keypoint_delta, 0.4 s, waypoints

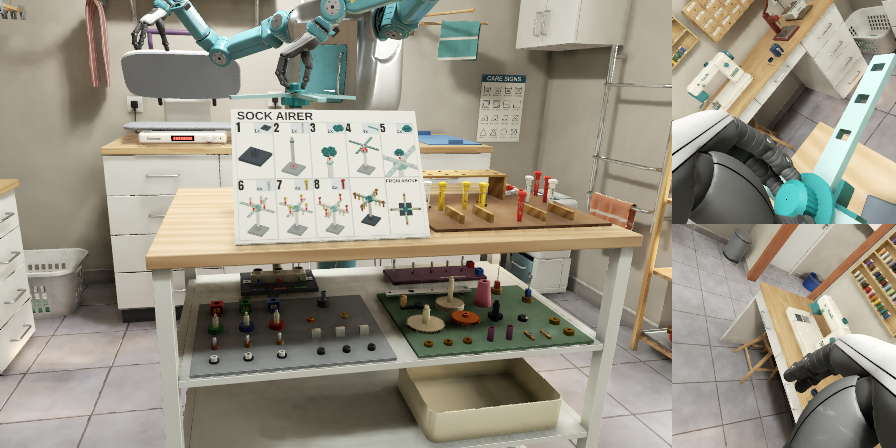R -658 -103 1927, 0 100 0, -59 0 -81, 96, tips 15 -12 123, 21 106 124, 4 106 125. L -113 11 1476, 1 100 0, 100 -1 -4, 26, tips 16 -26 124, 24 -67 125, 6 -66 125. Base. Camera 1208, 1 27 96, 100 -2 0

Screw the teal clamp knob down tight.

R500500500 L501500499477500481522500520t499487497i499507498m500506498 B500500500
